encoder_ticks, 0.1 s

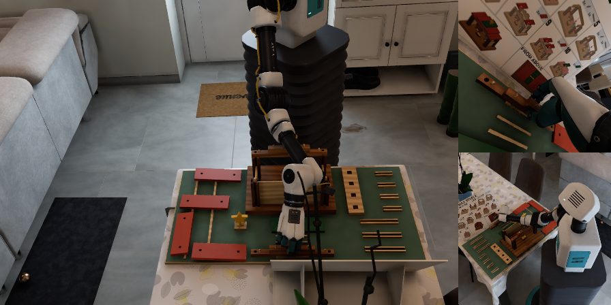R joints 28 27 46 -7 -51 37, 495 -578 59, -12 -12 -99, 70 -71 0, 15, tips 15 31 124, 24 61 125, 6 61 125, -10 40 66, -21 39 59. Torso joints 440. Base. Camera 1121 -1241 1254, -60 45 -66, 66 75 -9
2365,2353,2570,1973,1473,2474,15,15,31,124,24,61,125,6,61,125,-10,40,66,-21,39,59,440,0,0,2048

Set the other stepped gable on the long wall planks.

2364,2353,2571,1973,1473,2474,0,16,46,120,23,56,123,6,57,123,-10,40,63,-21,39,57,440,0,0,2048
